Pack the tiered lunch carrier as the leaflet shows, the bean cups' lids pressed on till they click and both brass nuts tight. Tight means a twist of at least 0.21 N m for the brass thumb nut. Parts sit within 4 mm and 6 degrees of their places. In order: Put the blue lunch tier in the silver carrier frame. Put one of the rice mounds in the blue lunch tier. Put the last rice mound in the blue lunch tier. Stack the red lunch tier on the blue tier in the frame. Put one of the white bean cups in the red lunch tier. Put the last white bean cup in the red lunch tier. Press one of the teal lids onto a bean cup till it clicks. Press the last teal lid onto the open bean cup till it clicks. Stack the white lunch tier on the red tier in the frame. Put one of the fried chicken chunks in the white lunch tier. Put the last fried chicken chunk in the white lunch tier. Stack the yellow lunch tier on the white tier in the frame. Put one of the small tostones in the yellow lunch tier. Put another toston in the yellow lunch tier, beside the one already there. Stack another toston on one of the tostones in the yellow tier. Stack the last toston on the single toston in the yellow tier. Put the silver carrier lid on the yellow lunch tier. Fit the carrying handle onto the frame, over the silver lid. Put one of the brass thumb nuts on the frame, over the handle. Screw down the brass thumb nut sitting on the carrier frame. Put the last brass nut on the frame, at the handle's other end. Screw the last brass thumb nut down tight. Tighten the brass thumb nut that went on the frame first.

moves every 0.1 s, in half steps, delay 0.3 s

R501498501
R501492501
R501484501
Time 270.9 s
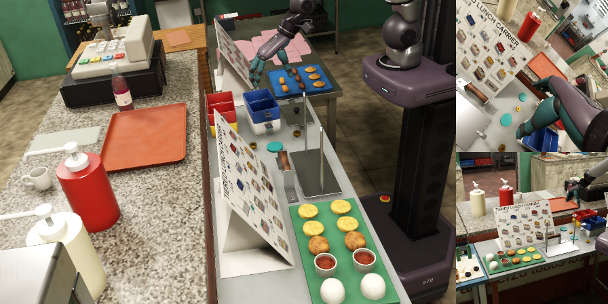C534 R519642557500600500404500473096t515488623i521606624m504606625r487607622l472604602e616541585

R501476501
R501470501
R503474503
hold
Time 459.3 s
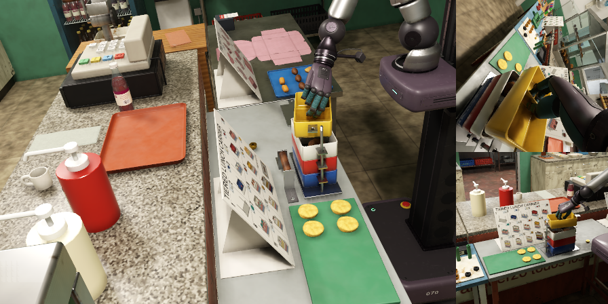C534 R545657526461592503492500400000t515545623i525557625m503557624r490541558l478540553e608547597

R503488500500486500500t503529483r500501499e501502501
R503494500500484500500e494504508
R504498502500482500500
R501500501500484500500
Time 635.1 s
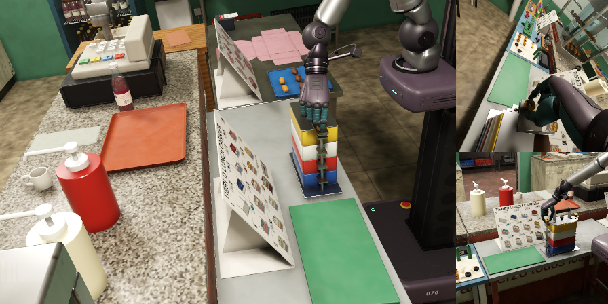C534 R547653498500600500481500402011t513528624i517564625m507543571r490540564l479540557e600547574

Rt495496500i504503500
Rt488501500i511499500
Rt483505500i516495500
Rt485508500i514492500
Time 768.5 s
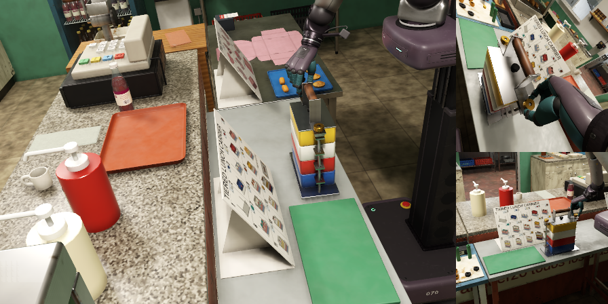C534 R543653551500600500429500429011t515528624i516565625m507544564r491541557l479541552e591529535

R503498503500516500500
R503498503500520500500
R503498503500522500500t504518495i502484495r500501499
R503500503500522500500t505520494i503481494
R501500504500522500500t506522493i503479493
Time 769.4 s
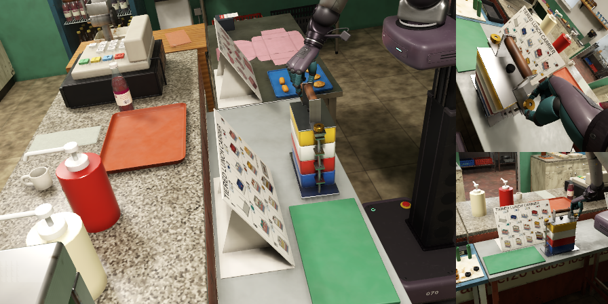C534 R543653551500600500419500441011t513529624i517565626m507545562r490543556l478542551e594528534

R504500502500522500500t508522493
R503498500500522500500
R503498500500522500500
R503498500500522500500
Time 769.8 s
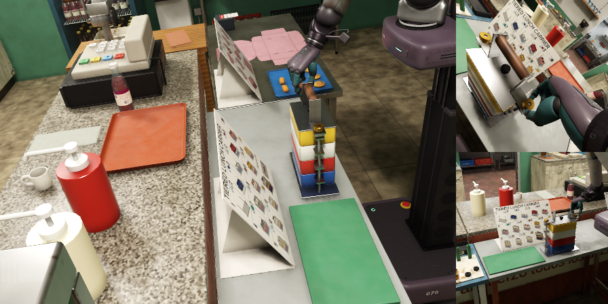C534 R542653551500600500412500452011t513529624i516564625m507545562r490543556l478542551e597528533

R503498500500522500500
R503498500500518500500t510522493
hold
hold
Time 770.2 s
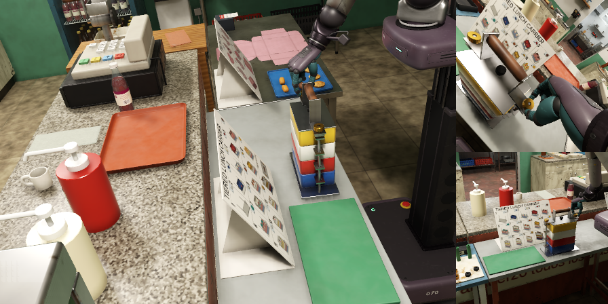C534 R542653551500600500407500463010t513529624i516564625m507545562r490543556l478542551e599527531

hold
hold
R503498497499506501500
R503500495499510501500t511522492i502481493
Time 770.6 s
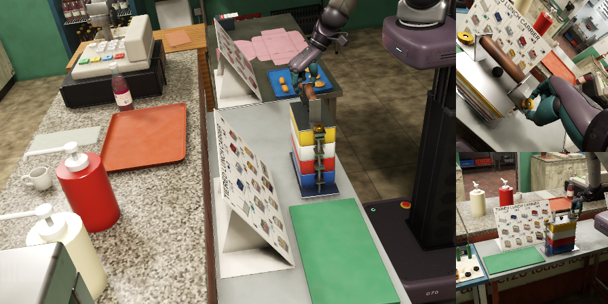C534 R543653551500600500405500470010t513529624i516564625m507545562r490543556l478542551e601527530

R503500495500514500500
R503498497500516500500
R501498499500516500500
R500498500500516500500
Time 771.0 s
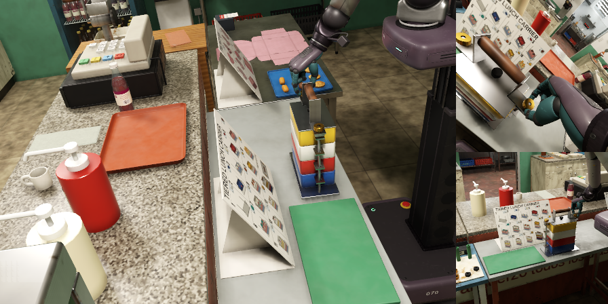C534 R543653551500600499404500473010t516529624i515564625m507545562r490543556l478542551e601527529

R500498500500514500500
R501498501500516500500
R501498501500516500500
R501498501500516500500
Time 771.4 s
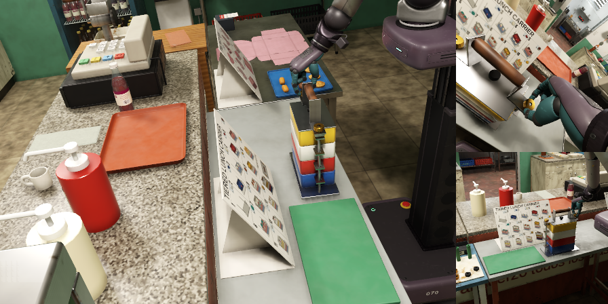C534 R543653551500600500402500482010t516529624i515564625m507545562r490543556l478542551e603527528

hold
hold
hold
hold
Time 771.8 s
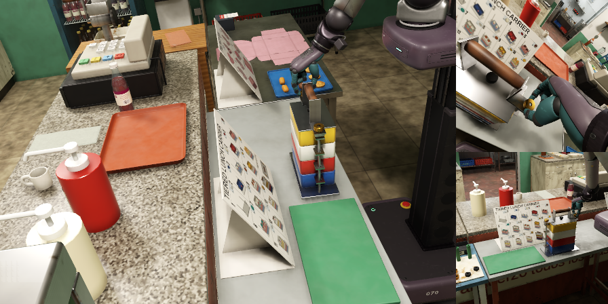C534 R543653551500600500401500489010t515529624i515564625m507545562r490543556l478542551e605527527

Rt504511497i501491497
R501496501t500501500i500500501
R501498501t500498500i500502500
Rt501496500i500504500
Rt501494500i500506500m500500502r500499502l500499501
R503498503i500506500m500499507r500498506l501498505
Rt500497500i500503500m500498508r500499504l500499504
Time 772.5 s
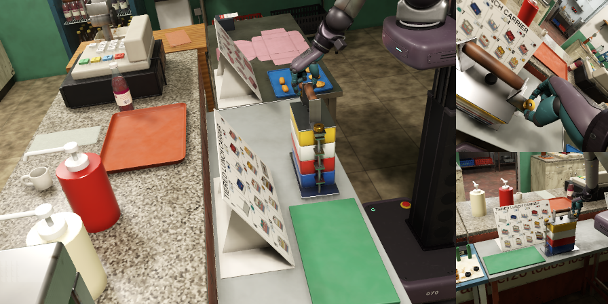C534 R543653550500600500400500491013t514527624i515566626m507545562r490543556l478542551e606527526

Rm500499507r500499503l501498504
Rm500500505r500499505l500499504
Rl501499504
Rr500500504
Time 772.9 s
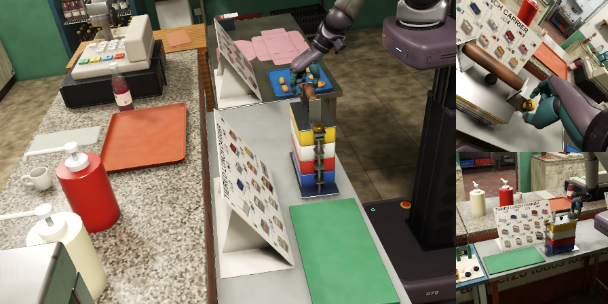C534 R543653550500600500400500491021t515521624i515572625m507543569r490541560l479540554e606527526

Rt500501500m499500501
R501492501l500500501
R501480501m500500501
R502460509
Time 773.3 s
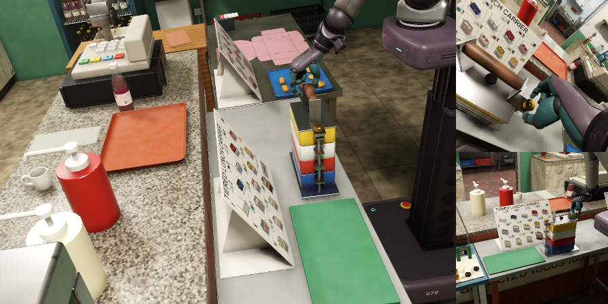C534 R543653551500600500400500491021t515521624i515572625m507543573r490540565l479539559e606527526

R505442517
R512438543499498501500t500492500i500508500e533434591
R520446576499496501500e519442599
R527462605500494500500e501456594
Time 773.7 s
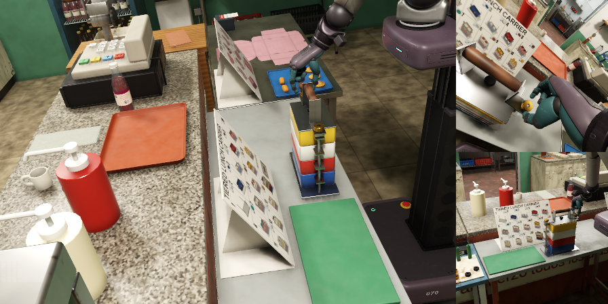C534 R543649551500600500400500491020t515522624i515572625m506543574r490540566l479539560e608525529

R529478616500492500500e483472577
R528488606
R523494582500496500500
R516498553
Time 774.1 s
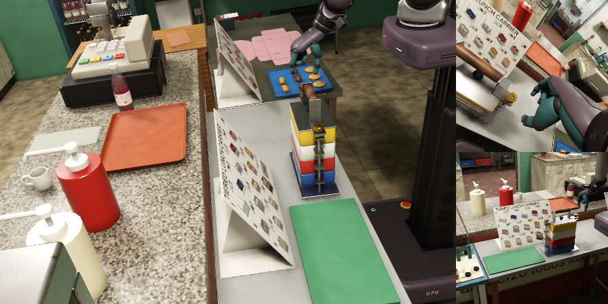C534 R545641563500600499401500489032t515515624i515579625m506543574r490540566l479539560e611515543

R510500529500498500500
hold
hold
hold
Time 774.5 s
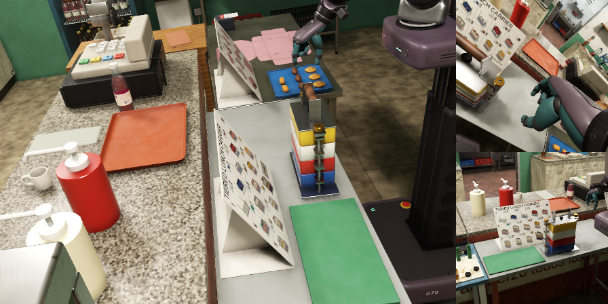C534 R548640575500600499401500487032t515514624i515580625m506543574r490540566l479539560e608513551

hold
hold
hold
hold
